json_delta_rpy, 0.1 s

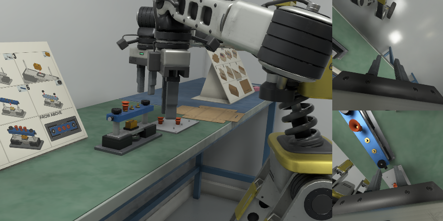R 396 -97 139, 1 0 -100, 78 -63 0, 34. L 301 288 167, 0 0 -100, -25 97 0, 36. Base. Camera 255 1020 331, 7 -97 -22, -100 -8 5

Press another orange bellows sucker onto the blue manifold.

{"right": {"position": {"x": -6.1, "y": -18.3, "z": -8.1}, "rotation": {"roll": -0.1, "pitch": 0.1, "yaw": 0.2}}}
